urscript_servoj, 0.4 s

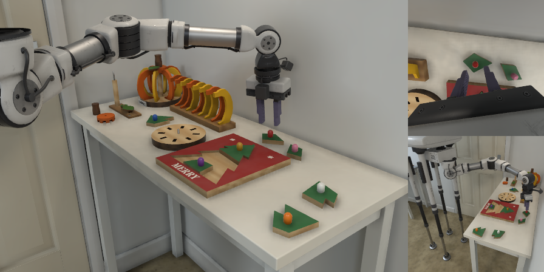R joints -46 99 99 71 83 80 125, 877 127 67, 10 4 -99, 51 -86 2, 36. Torso joints 608. Base. Camera 285 -759 450, 37 85 -38, 91 -42 -4
servoj([-0.8022, 1.7226, 1.7258, 1.2408, 1.4520, 1.4036, 2.1805])
rq_move(173)
set_torso([0.608])
set_base([0.000, 0.000, 0.0000])

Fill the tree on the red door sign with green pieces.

servoj([-0.7818, 1.7028, 1.7385, 1.1983, 1.4704, 1.3838, 2.2043])
